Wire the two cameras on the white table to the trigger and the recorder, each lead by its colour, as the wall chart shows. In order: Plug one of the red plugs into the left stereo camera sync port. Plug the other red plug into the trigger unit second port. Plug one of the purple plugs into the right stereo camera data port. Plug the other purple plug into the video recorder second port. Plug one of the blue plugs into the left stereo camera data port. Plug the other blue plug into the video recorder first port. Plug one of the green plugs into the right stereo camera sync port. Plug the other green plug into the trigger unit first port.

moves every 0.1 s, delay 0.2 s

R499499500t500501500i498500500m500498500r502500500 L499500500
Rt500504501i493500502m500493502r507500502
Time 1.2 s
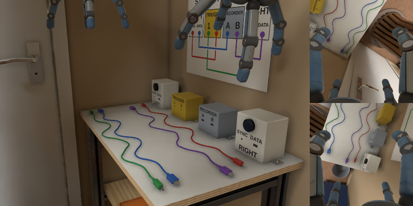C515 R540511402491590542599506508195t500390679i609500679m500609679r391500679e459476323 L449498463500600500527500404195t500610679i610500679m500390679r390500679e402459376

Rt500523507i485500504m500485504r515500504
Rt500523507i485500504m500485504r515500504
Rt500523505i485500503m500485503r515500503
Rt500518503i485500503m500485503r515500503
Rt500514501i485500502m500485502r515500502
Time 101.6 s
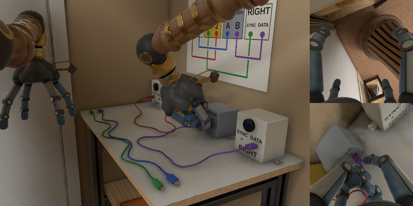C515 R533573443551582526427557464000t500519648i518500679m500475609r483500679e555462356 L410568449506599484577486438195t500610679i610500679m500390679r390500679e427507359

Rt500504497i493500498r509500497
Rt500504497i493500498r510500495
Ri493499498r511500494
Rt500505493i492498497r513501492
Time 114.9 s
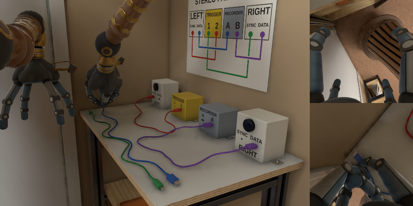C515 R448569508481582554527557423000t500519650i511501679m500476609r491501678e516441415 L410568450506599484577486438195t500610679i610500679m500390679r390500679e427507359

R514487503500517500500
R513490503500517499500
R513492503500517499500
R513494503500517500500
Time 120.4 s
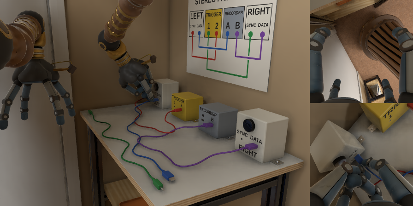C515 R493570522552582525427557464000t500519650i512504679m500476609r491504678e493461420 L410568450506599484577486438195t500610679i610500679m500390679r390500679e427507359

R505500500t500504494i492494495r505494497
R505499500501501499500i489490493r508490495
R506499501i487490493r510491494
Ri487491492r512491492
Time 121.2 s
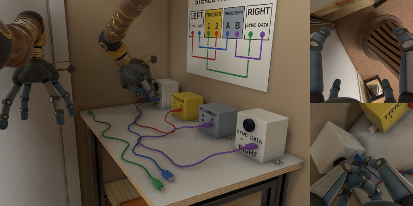C515 R494570522552582525426558464000t500519650i511500679m500475609r490499678e493462420 L410569450506599484577486438195t500610679i610500679m500390679r390500679e427507359

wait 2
R506499500
R504499500
R503499499
R502499499
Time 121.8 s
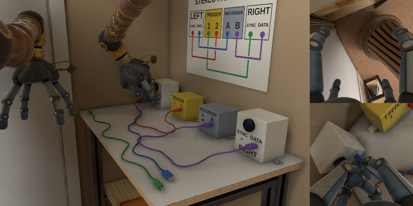C515 R494570522552582525426558464000t500519650i511499679m500476609r490498678e493462420 L410569450506599484577486438195t500610679i610500679m500390679r390500679e427507359

R501499499
R500499499
hold
R502498499500500500500
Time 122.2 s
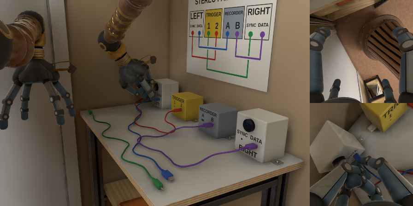C515 R493570522552582525426558465000t500519650i511496679m500476609r490496678e493462421 L410569450506599484577486438195t500610679i610500679m500390679r390500679e427507359

R502498499
hold
Rt500504496i506500501r494500501
Rt500505494
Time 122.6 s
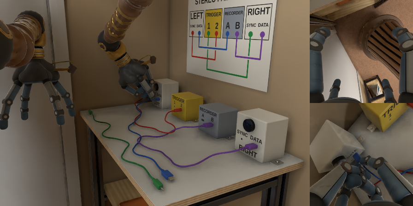C515 R493570522552582525426557464000t500518650i511496679m500476609r490495678e493462421 L410569450506599484577486438195t500610679i610500679m500390679r390500679e427507359

Ri506500501
Ri506500501r494500501
Rt500504494i506501500r494501500
Ri503503499r495503500
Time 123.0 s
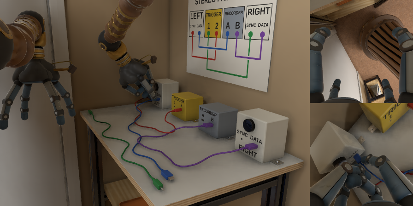C515 R494570522552582525426558465000t500519649i517496680m500476609r485495679e493462420 L410569450506599484577486438195t500610679i610500679m500390679r390500679e427507359

Rt500504495r497504500
Rt500504496i500503500
Rt500504497r500502500
hold
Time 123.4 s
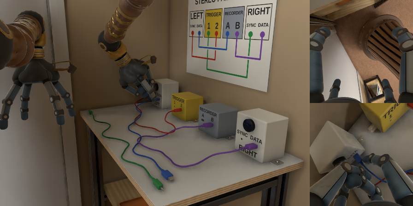C515 R493570522552582525426558465000t500519649i520499679m500475609r480499679e493462421 L410569450506599484577486438195t500610679i610500679m500390679r390500679e427507359

Rt500504497
Rt500504497
Rt500504496
Rt500505494
R499496498t500504494
R498493497t500504494
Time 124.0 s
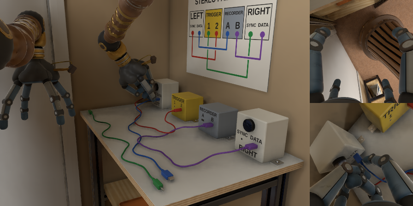C515 R493570522552582525426558465000t500519650i520500679m500476609r480500679e493462421 L410569450506599484577486438195t500610679i610500679m500390679r390500679e427507359

R498488494500502500500t500504494
R499486489500504500500e508490501
R499485480500507500500
R499487470500510500500t500504496
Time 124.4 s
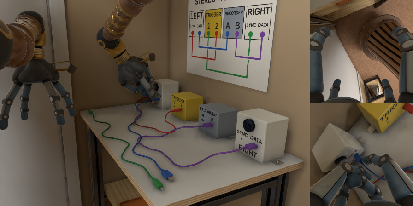C515 R493566520553582524425558467000t500519648i520500679m500476609r480500679e496459420 L410569450506599484577486438195t500610679i610500679m500390679r390500679e427507359

R501490461500514500500t500504497
R502493456499516500500
R503495453499517500500t500504497e517500491
R503497452499518500500t500504497e516500491
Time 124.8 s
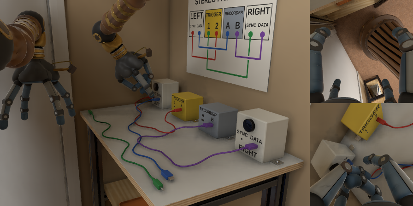C515 R493562504556582514420558482000t500519650i520500679m500475609r480500679e505456417 L410568450506599484577486438195t500610679i610500679m500390679r390500679e427507359

R503497452499519500500t500504496e516505489
R502498452499518500500t500505494e516509487
R502498452498518500500t500504494e516508486
R503498452498518500500t500504494e516508486
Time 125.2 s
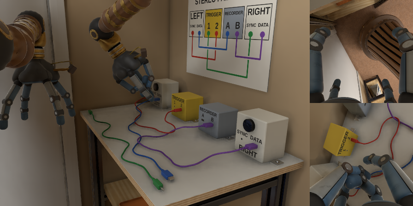C515 R494560483557582500418557503000t500519650i520500679m500476609r480500679e514457411 L410568450506599484577485438195t500610679i610500679m500390679r390500679e427507359

R503499452499518500500t500504494e517510484
R503500452499518500500e517511482
R503500452499518500500e516504485
R503500452498518500500t500504496e516497487
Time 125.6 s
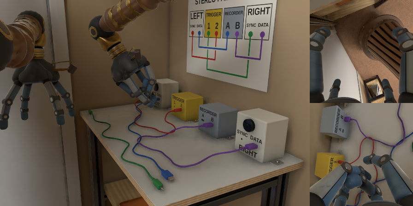C515 R496560462555582485421557524000t500519648i520500679m500476609r480500679e523461404 L410568449506599484577486438195t500610679i610500679m500390679r390500679e427507359

R502500453498518500500t500504497e515494489
R502501453499518500500e516493488
R503503452499519500500t500504497e519499481
R503504452499519500500t500504497e519499480
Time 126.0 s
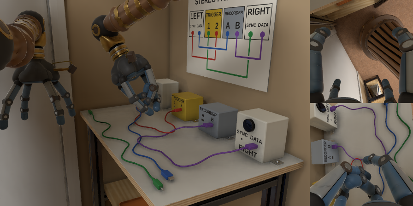C515 R497560441549582471430557543000t500519650i520500679m500475609r480500679e531458397 L410569449506599484577486438195t500610679i610500679m500390679r390500679e427507359

R503504452499518500500t500504496e518496481
R503505453499518500500t500505494e519501476
R503507453499518501500t500504494e520509469
R503509453499517501500t500504494e519513465
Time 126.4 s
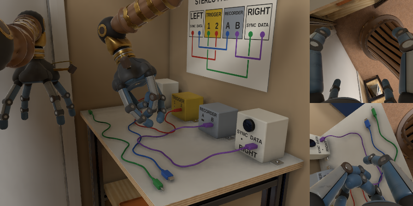C515 R499562420540582459444557560000t500519650i520500679m500476609r480500679e540457388 L410568449506599484577486438195t500610679i610500679m500390679r390500679e427507359

R503509457499516500500t500504494e516512467
R501509464499514500500
R500506475499510501500t500504496
R500504484499506501500
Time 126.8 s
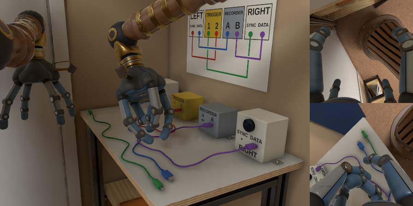C515 R500566403530582452458557571000t500519648i520500679m500476609r480500679e546461376 L410568449506599484577486438195t500610679i610500679m500390679r390500679e427507359

R499502492
Rt500504497
R499499500t500504497
Rt500504497
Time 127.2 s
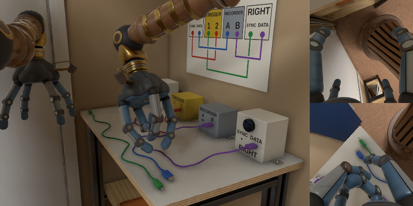C515 R500568397526582449463557573000t500519650i520500679m500475609r480500679e549464369 L410568449506599484577486438195t500610679i610500679m500390679r390500679e427507359

hold
Rt500505494
Rt500504494
R499500501t500504494
Rt500504494
hold
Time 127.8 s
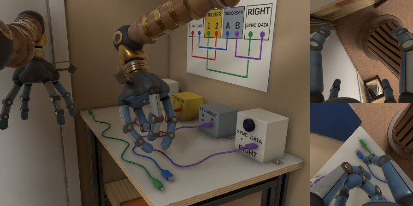C515 R500568397526582449463557573000t500519649i520500679m500476609r480500679e549464369 L410568449506599484577486438195t500610679i610500679m500390679r390500679e427507359

hold
R500502498t500504496
R501505496t500504497
R503509494
R505513493500500499500t500504497
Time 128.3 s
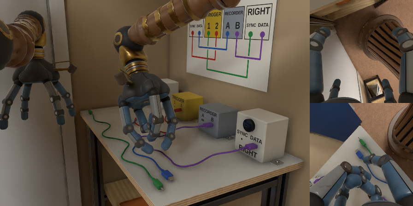C515 R500569397526582449463557573000t500519649i520500679m500475609r480500679e549464369 L410568449506599484577486438195t500610679i610500679m500390679r390500679e427507359

R505515492t500504497
R504515493t500504496
R502513495t500505494
R501510497t500504494
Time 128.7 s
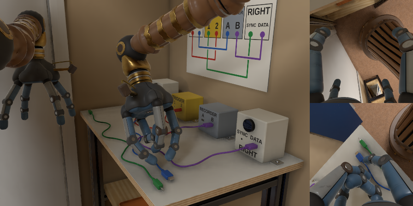C515 R503575394526582449463558573000t500518651i520500679m500476609r480500679e549467366 L410568449506599484577486438195t500610679i610500679m500390679r390500679e427507359

R500506499t500504494
R499503499t500504494
Re500498502
hold
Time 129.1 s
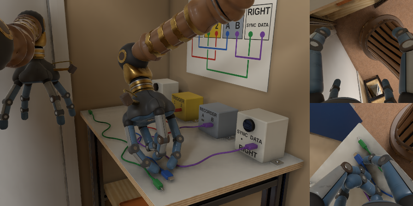C515 R503579393526582449463558573000t500519648i520500679m500476609r480500679e548469366 L410568449506599484577486438195t500610679i610500679m500390679r390500679e427507359

Rt500504496
Rt500504497
Ri494500499r506500499
Rt500504497
Rt500504497i494500499r506500499
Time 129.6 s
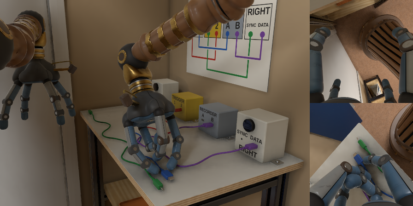C515 R503579393526582449463557573000t500519650i519500679m500475609r481500679e548468366 L410568449506599484577486438195t500610679i610500679m500390679r390500679e427507359

Rt500504496i494500499r506500499
Rt500505493i493500498r506500499
Rt500504494i492500498r506500499
Rt500504494i494500498r507500498
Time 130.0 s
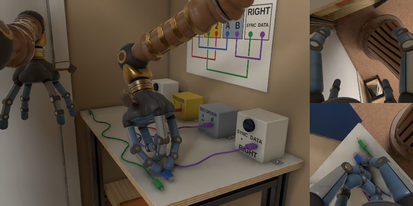C515 R503579393526582449463557573000t500519650i511500678m500476609r489500678e548468366 L410568449506599484577486438195t500610679i610500679m500390679r390500679e427507359

Ri491501496r508501496
Rt500504495i489501494r510501495
Ri488501494r512501494
Rt500504496i487501492r513501492
hold
Rt500504497
R499500500
R499497500
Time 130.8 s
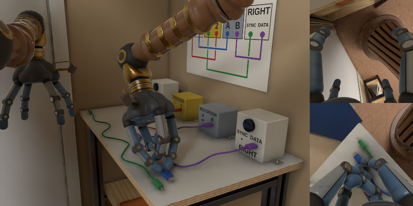C515 R503579393526582449463558573000t500519650i510500679m500475609r490500679e548468366 L410568449506599484577486438195t500610679i610500679m500390679r390500679e427507359

R499494500
R500488502500499500500
R500484504500497500500
R500481508500493500500
R502481512500490500500
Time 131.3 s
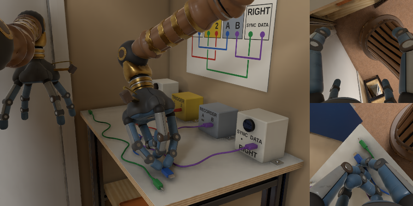C515 R504575394527582449462557573000t500519650i510501679m500476609r490501679e549466367 L410568449506599484577486438195t500610679i610500679m500390679r390500679e427507359

R503484516499486500500
R503488519499484499500
R504492521500483499500e494485522
R504495520500483500500e494485520
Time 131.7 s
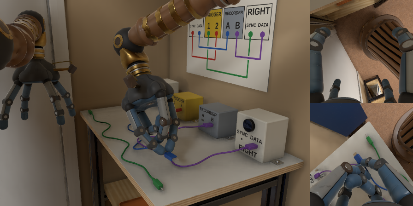C515 R505568400535582454450558564000t500519650i510501679m500476609r490501679e548460373 L410568449506599485577486438195t500610679i610500679m500390679r390500679e427507359

R504497520500483500500
R504498520500483500500
R505498520501482500500
R505499520501482500500
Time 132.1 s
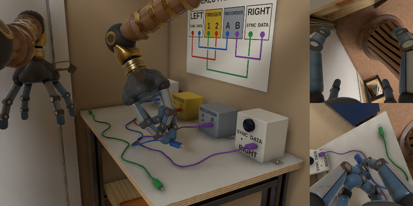C515 R508566409546582465435558549000t500519650i510501679m500475609r490501679e545454381 L410568449506599484577486438195t500610679i610500679m500390679r390500679e427507359

R505499519500483500500
R505499519500483499500
R504499520501483500500e496487511
R504499520501483500500e497486510
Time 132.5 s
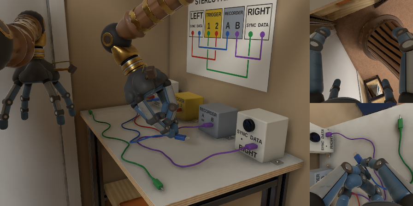C515 R510566417552582476425558533000t500519650i510501679m500476609r490501679e544451385 L410568449506599484577486438195t500610679i610500679m500390679r390500679e427507359

R505499519501482500500e497488508
R505499519500482500500e498488506
R505499519500483500500
R505500520501483500500e503497497
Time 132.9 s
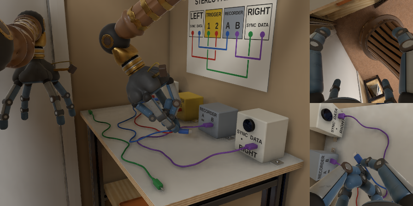C515 R513566428557582493419558509000t500519650i510501679m500476609r490501679e542444390 L410568449506599484577486438195t500610679i610500679m500390679r390500679e427507359

R505500520501482500500e508501490
R506501519500483500500e507501491
R506502519500483500500e507500491
R506503519501483500500e509505486
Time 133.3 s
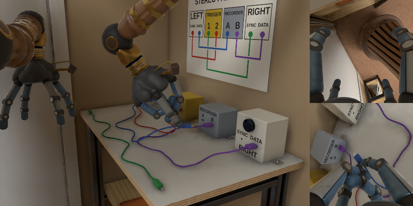C515 R516566437557582508419558488000t500519650i510501679m500475609r490501679e543443389 L410568449506599484577486438195t500610679i610500679m500390679r390500679e427507359

R505504517501484500500e510511482
R504505514501487500500e509512483
R502504510501491500500e506507489
R501502507501494500500
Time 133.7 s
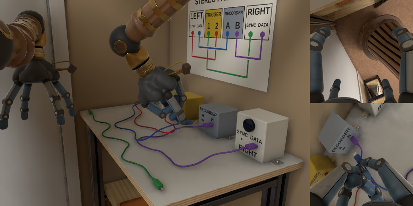C515 R518568446554582521425557468000t500519650i510501679m500476609r490501679e547447383 L410568449506599484577486438195t500610679i610500679m500390679r390500679e427507359

R500500503501497500500
hold
R499499499
hold
